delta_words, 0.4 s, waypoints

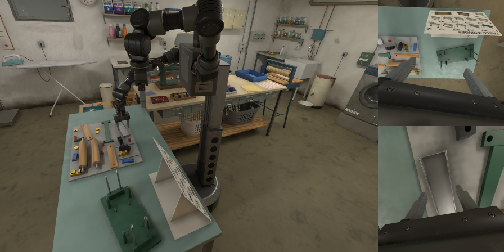R -483 792 1240, 0 100 0, -83 0 -56, 66. L -179 311 716, 0 100 0, 25 0 -97, 110. Base. Camera 1668, 2 52 85, 100 -5 0

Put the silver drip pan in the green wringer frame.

R left 3 down 30 away 3 tipaway 0 L right 0
